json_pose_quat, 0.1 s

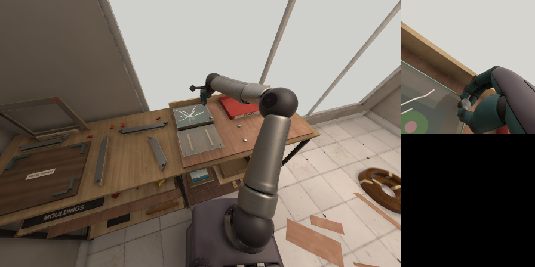R 730 91 66, -2 -1 -100, 98 19 -2, 11, tips 16 35 123, 23 62 125, 6 59 124, -10 42 56, -22 42 51. Base. Camera 19 150 613, 64 -3 -77, -5 -100 0
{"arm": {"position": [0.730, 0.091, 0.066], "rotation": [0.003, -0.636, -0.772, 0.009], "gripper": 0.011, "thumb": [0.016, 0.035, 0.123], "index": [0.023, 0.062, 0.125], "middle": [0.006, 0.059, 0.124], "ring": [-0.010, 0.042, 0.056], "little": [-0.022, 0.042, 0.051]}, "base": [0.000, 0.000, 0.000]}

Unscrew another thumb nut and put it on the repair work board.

{"arm": {"position": [0.731, 0.090, 0.066], "rotation": [0.001, -0.386, -0.922, -0.001], "gripper": 0.000, "thumb": [0.018, 0.058, 0.114], "index": [0.021, 0.049, 0.121], "middle": [0.005, 0.051, 0.120], "ring": [-0.011, 0.042, 0.056], "little": [-0.021, 0.041, 0.051]}}
